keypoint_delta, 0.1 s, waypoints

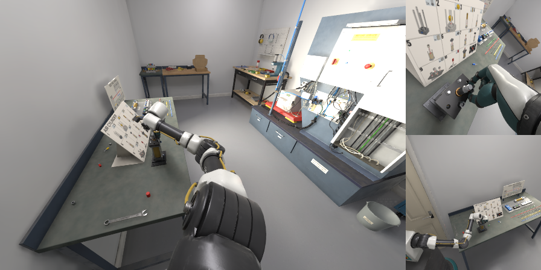R -267 472 666, -1 100 0, -47 -1 88, 6, tips 10 31 124, 23 60 126, 7 45 70, -10 42 62, -21 40 56. Base. Head -74 35. Camera 1510, 1 58 82, 100 -1 0

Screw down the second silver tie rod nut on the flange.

R500500500497499505502500495t494504500i506496500m500500499r500500500l500500500 B500500500 E505502
